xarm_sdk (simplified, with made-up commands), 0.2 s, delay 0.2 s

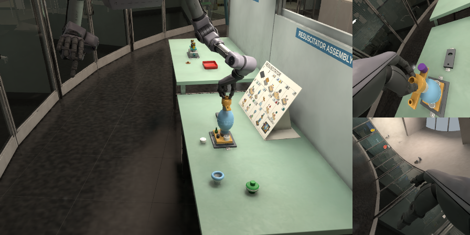R 450 -343 611, 69 -31 -65, 71 12 69, 96, tips 15 -12 123, 26 105 124, 5 106 125, -16 106 122, -40 102 103. L 202 408 265, 0 0 -100, 88 48 0, 15, tips 15 -31 124, 22 -61 125, 5 -61 125, -12 -43 56, -28 -40 51. Base. Camera 1490 -433 916, -82 35 -45, 40 91 -2
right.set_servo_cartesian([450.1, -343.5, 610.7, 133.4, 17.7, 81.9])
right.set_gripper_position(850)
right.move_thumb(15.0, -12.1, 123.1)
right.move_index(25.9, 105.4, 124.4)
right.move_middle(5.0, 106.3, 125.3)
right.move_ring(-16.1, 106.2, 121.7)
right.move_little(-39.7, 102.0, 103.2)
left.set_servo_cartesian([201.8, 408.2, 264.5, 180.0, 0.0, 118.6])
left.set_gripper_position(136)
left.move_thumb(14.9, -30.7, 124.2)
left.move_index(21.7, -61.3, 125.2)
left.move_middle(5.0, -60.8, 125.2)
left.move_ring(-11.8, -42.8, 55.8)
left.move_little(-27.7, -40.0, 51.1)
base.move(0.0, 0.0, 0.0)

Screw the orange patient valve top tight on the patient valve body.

right.set_servo_cartesian([450.0, -343.5, 610.5, 133.4, 17.7, 81.9])
right.move_thumb(15.0, -12.0, 123.1)
left.set_servo_cartesian([201.9, 407.9, 264.4, 180.0, 0.0, 120.1])
left.set_gripper_position(167)
left.move_thumb(15.4, -28.7, 124.3)
left.move_index(21.8, -64.0, 125.9)
left.move_middle(5.0, -63.6, 124.9)
left.move_ring(-11.8, -41.8, 55.7)
left.move_little(-27.7, -39.0, 51.0)
base.move(0.2, 0.1, 0.0)
